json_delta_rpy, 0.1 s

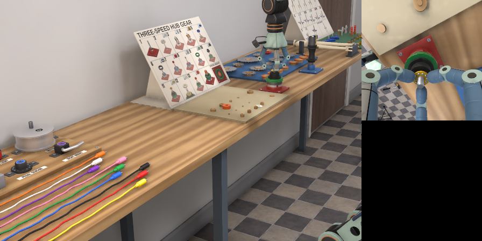R 474 -81 79, -2 0 -100, 68 -74 -1, 21, tips 0 -20 132, 16 9 132, -15 8 132. Base. Camera -612 1503 551, 67 -66 -33, -71 -70 -4

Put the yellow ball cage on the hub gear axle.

{"arm": {"position": {"x": 0.2, "y": 0.0, "z": -1.8}, "grip": 0.05}}
